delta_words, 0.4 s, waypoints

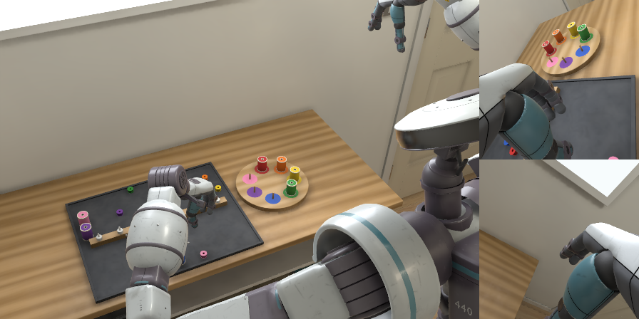R 439 741 1453, 0 100 0, -37 0 93, 119, tips 21 -14 152, 30 130 154, 6 130 155. L -107 1167 1128, -1 100 0, -46 0 -89, 45, tips 21 -25 153, 33 -91 154, 9 -91 155. Camera 1272, 0 64 77, 100 -1 0

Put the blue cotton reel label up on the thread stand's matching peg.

R right 0 tipaway 0t500500500 L left 58 down 15 near 92 ccw 3 open 1t500500500i500500500m500500500
